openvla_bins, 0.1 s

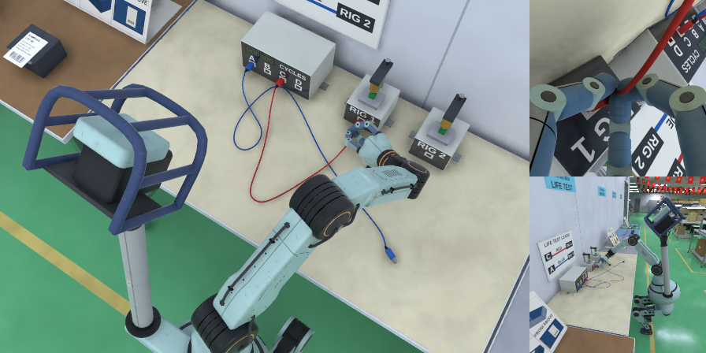R 248 -126 1528, -43 -53 73, -48 -55 -69, 1, tips 0 -11 147, 6 5 143, -4 5 143. Base. Camera 1355, -2 -45 -89

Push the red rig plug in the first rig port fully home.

129 127 128 128 128 128 0 128 128 128 128 128 128 128 128 128 128 128 128
